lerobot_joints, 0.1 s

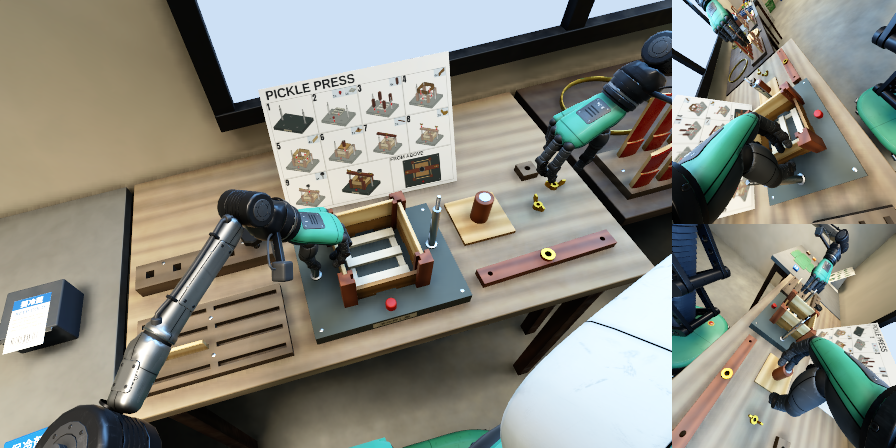R joints 106 61 -109 79 134 -76 -83, 495 -297 196, 0 0 -100, -4 100 0, 43, tips 15 18 125, 24 76 126, 6 76 126, -10 40 66, -22 39 60. L joints 65 58 -63 103 98 -69 -45, 463 168 150, 3 6 -100, -13 99 6, 19, tips 15 -30 124, 24 -63 125, 6 -64 125, -10 -41 60, -22 -41 54. Torso joints 306. Base. Camera 70 183 796, 59 -6 -81, -24 -97 -10
{"right_j1.pos": 105.8, "right_j2.pos": 61.1, "right_j3.pos": -108.8, "right_j4.pos": 78.7, "right_j5.pos": 134.5, "right_j6.pos": -76.4, "right_j7.pos": -82.9, "right_grip.pos": 45, "right_thumb_x.pos": 15.1, "right_thumb_y.pos": 18.0, "right_thumb_z.pos": 124.7, "right_index_x.pos": 23.8, "right_index_y.pos": 76.0, "right_index_z.pos": 125.8, "right_middle_x.pos": 6.2, "right_middle_y.pos": 75.9, "right_middle_z.pos": 125.7, "right_ring_x.pos": -9.8, "right_ring_y.pos": 39.9, "right_ring_z.pos": 65.9, "right_little_x.pos": -21.5, "right_little_y.pos": 38.7, "right_little_z.pos": 59.8, "left_j1.pos": 65.0, "left_j2.pos": 57.9, "left_j3.pos": -62.8, "left_j4.pos": 103.1, "left_j5.pos": 97.5, "left_j6.pos": -69.1, "left_j7.pos": -45.4, "left_grip.pos": 20, "left_thumb_x.pos": 14.7, "left_thumb_y.pos": -29.5, "left_thumb_z.pos": 124.1, "left_index_x.pos": 23.6, "left_index_y.pos": -63.5, "left_index_z.pos": 125.2, "left_middle_x.pos": 6.4, "left_middle_y.pos": -63.9, "left_middle_z.pos": 125.4, "left_ring_x.pos": -9.6, "left_ring_y.pos": -41.3, "left_ring_z.pos": 60.0, "left_little_x.pos": -22.1, "left_little_y.pos": -41.0, "left_little_z.pos": 53.6, "t1.pos": 305.7, "forward.pos": 0.0, "left.pos": 0.0, "turn_left.pos": 0.0}

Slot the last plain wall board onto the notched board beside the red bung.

{"right_j1.pos": 105.8, "right_j2.pos": 61.1, "right_j3.pos": -108.8, "right_j4.pos": 78.7, "right_j5.pos": 134.5, "right_j6.pos": -76.4, "right_j7.pos": -83.0, "right_grip.pos": 45, "right_thumb_x.pos": 15.2, "right_thumb_y.pos": 18.0, "right_thumb_z.pos": 124.7, "right_index_x.pos": 23.8, "right_index_y.pos": 76.0, "right_index_z.pos": 125.8, "right_middle_x.pos": 6.1, "right_middle_y.pos": 75.9, "right_middle_z.pos": 125.7, "right_ring_x.pos": -9.8, "right_ring_y.pos": 39.9, "right_ring_z.pos": 65.9, "right_little_x.pos": -21.1, "right_little_y.pos": 39.2, "right_little_z.pos": 59.5, "left_j1.pos": 58.9, "left_j2.pos": 73.1, "left_j3.pos": -60.7, "left_j4.pos": 113.4, "left_j5.pos": 97.2, "left_j6.pos": -60.2, "left_j7.pos": -35.5, "left_grip.pos": 20, "left_thumb_x.pos": 14.8, "left_thumb_y.pos": -29.4, "left_thumb_z.pos": 124.1, "left_index_x.pos": 23.6, "left_index_y.pos": -64.0, "left_index_z.pos": 125.3, "left_middle_x.pos": 6.4, "left_middle_y.pos": -64.3, "left_middle_z.pos": 125.5, "left_ring_x.pos": -9.6, "left_ring_y.pos": -41.3, "left_ring_z.pos": 64.0, "left_little_x.pos": -21.1, "left_little_y.pos": -39.0, "left_little_z.pos": 57.6, "t1.pos": 305.7, "forward.pos": -0.1, "left.pos": 0.0, "turn_left.pos": 0.0}
